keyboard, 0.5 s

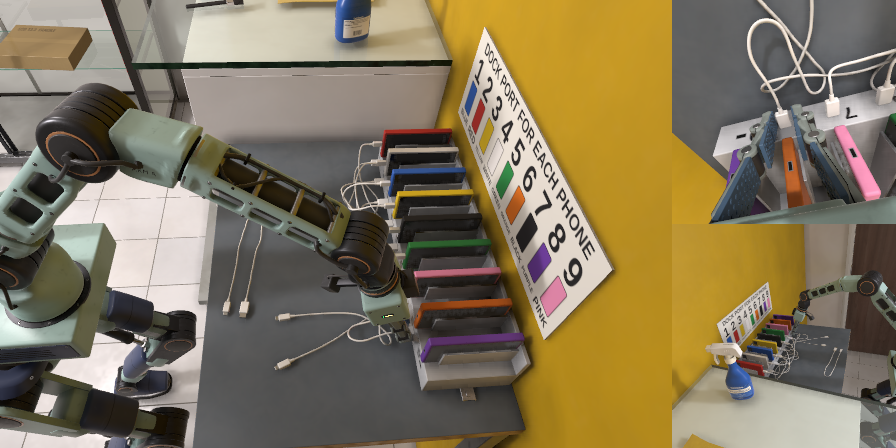R 149 752 355, 35 94 2, -8 0 100, 22. Base. Camera 802, 3 79 61, 100 -4 0

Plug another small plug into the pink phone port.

> a9 r13 w1 e1
